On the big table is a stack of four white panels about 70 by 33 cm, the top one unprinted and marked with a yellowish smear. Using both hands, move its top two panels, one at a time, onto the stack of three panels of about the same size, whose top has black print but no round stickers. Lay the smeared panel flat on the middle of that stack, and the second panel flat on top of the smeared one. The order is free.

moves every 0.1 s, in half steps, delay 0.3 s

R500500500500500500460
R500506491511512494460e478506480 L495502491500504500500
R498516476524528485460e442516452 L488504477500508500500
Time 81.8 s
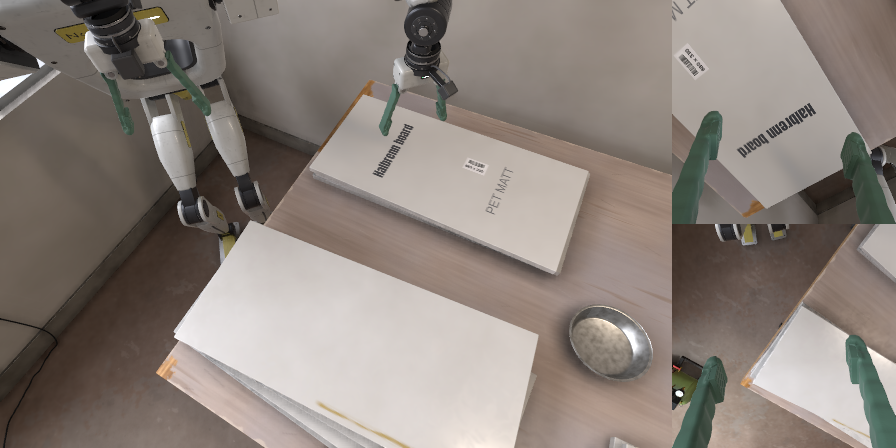C560 R420625380500600500596500526124e347545376 L537669412500600500404500473124e534567481

R495524462533538480460e420526436 L481504465500512500500
R493524458537542480460e418544428 L477504462500512500500
R496520459539544484460e423566421 L479504466500512500500
R497520461540544485469e427580423 L482504467500512500500
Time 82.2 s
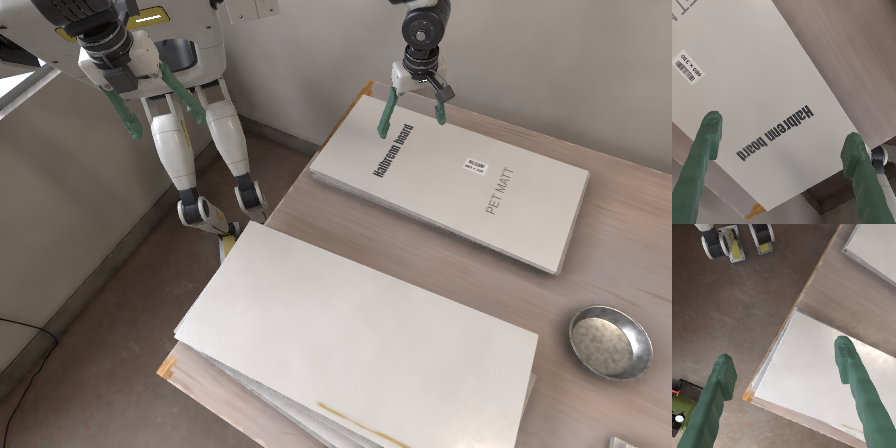C560 R420627377508599510599491512097e341547372 L535669409500600500403500477124e534566478

R498520458539544488500 L484506466500512500500
R493520454540544490500 L481506465498512501500
R492520452540542490500 L481504465498514501500
R491520453541542492500 L482504467500514500500
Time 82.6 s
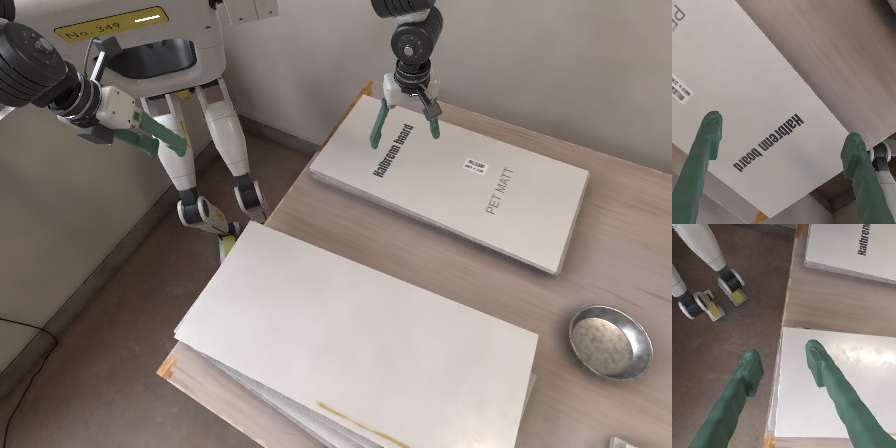C560 R419632368526591533595481475044e325559356 L531670401500600501401500487124e532563469

R489520449541542496500 L482504467500512500500
R488522448541540496500 L482504467498512501500
R488524448542540498500 L482506467498512501500
R487524446543540500500 L482504467500512500500
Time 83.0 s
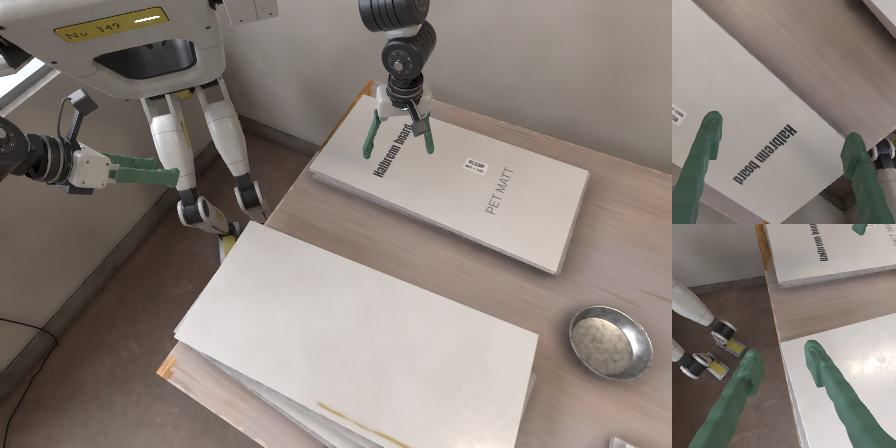C560 R417636359543578546583487445044e311579345 L527671395500600501400500496124e530561461

R485524442543540500500 L482504467500512500500
R482526441545540499500 L481504465498512501500
R479528441546538500500 L480506467500512500500
R477530440545538503500 L482506467500512500500
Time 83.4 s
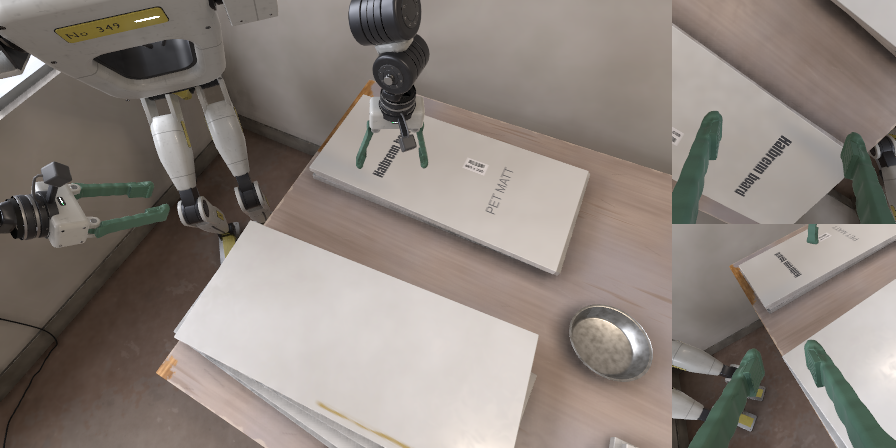C560 R414642345561559553558512420044e300596341 L523673386500600501400500506124e527560453

R476532438545538503500 L481506465498514501500
R473534437547536502500 L482504467498514501500e490506469
R472536436547536502500 L482504467499512498500e496514471
R469538435545536503500 L482506467500512500500e500522470
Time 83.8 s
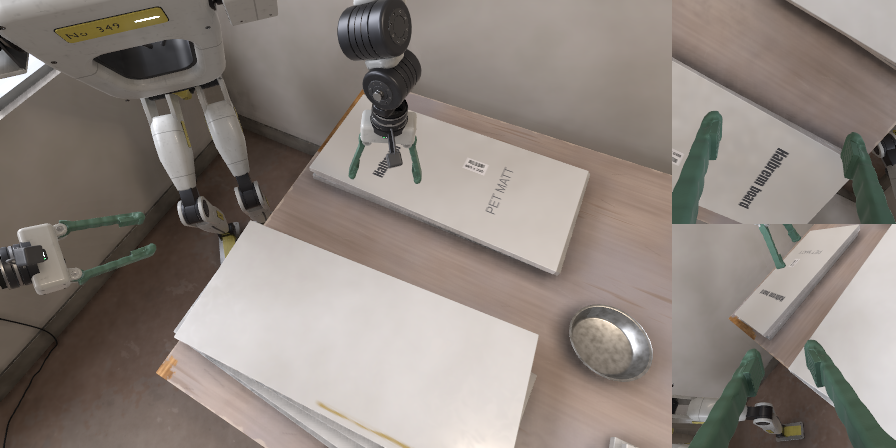C560 R409648332575542550533541415044e291613342 L519674379500600500401500515124e524559444

R466540437547536502500 L482506467500512500500e500524470
R463542436547536502500 L481504465500512500500e496518471
R460544435547534502500 L481504465500512500500e490512469
R456546435548534504500 L482504467500512500500e493516470
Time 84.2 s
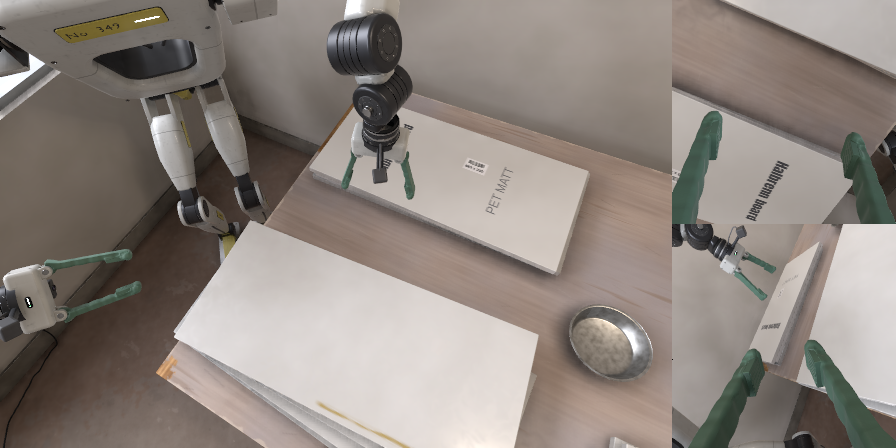C560 R402656318587528540510570429044e285627345 L514675371500600500403500525124e522562438

R454548436548534504500 L482506467500512500500e496522472
R452550437547534502500 L481506465498512501500e493522470
R449552439548534501500 L482506467500512500500e494524472
R445554441548536501500 L482504467500512500500e494524472
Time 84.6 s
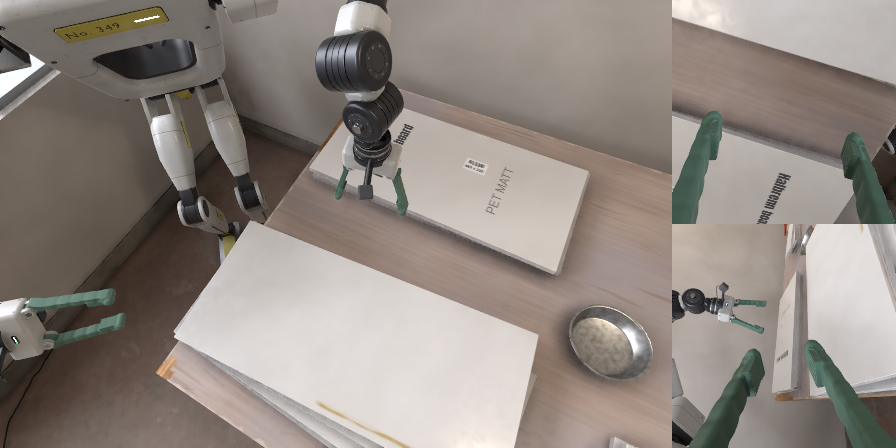C560 R393666303595518525493591459044e279640350 L510676363500600500406500534124e521566431

R458540457535526502500 L487504475500510500500e496518480
R481518481 L494502489
hold
hold
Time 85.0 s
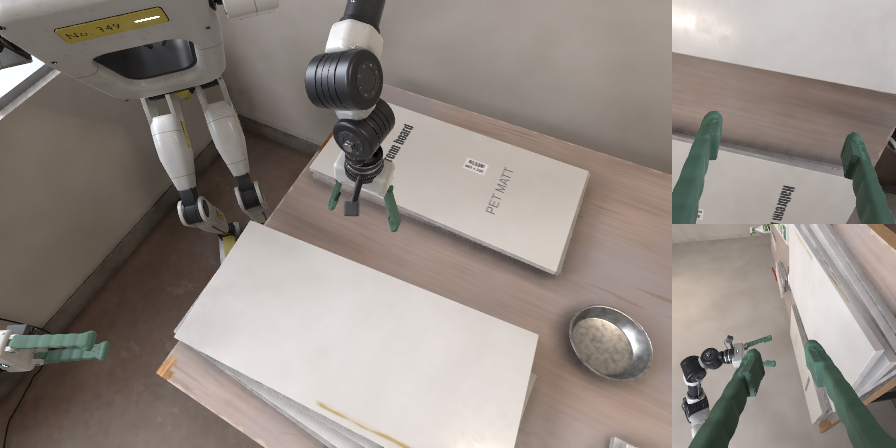C560 R381678291599514506486599497044e275650356 L506677356500600501409499542124e519571424

R501498502500502500500
hold
R500502500
R500514500e499508498 L500512500e496500500
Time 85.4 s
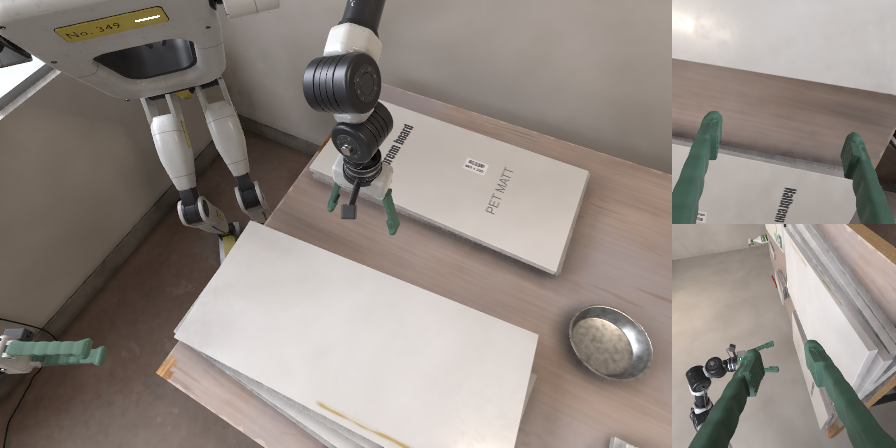C560 R380678289599514504486599499044e274651356 L506677356500600501410500543124e519572422

R500530500e496522497 L500528500e492508498
R500544500e494534497 L498542501e493520495
R500550500e496538497 L497550499e494526494
R500542500500500500500e496536497 L500544500e497526495
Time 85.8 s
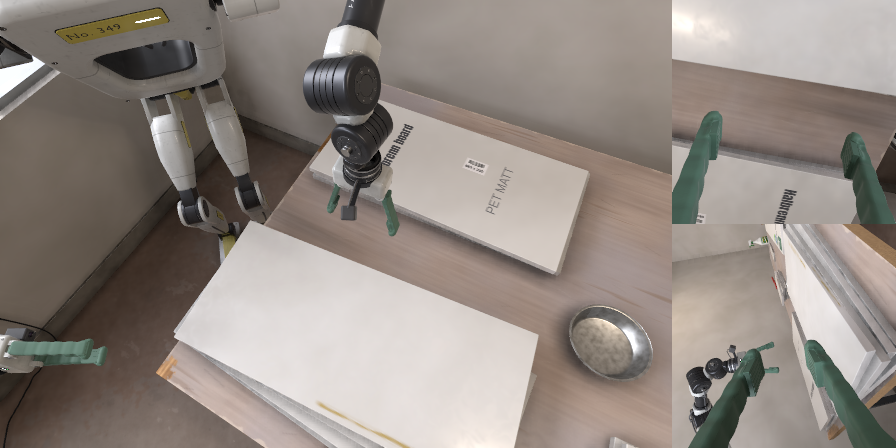C560 R380681290599514503486599500044e274652357 L506679356500600500410500543124e519572422

R500536500e495536498 L502536499e499526498
R500534500e494536497 L501534502e499528498
R500538500e495538498 L500538500e501530497
R499536498e495536498 L499536498e501530497
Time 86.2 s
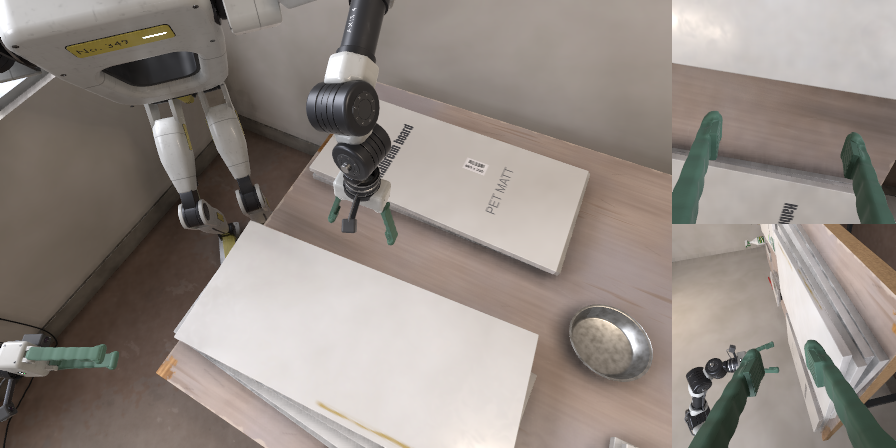C560 R380690290599514504486599500044e273660357 L506689356500600501410500543124e517577421

R499534498e494536497 L500534500e501528497
R500534500e494538497 L500534500e499528498
R503528501e492538498 L500530500e500526500
R502514499e490528499 L500516500e497514504
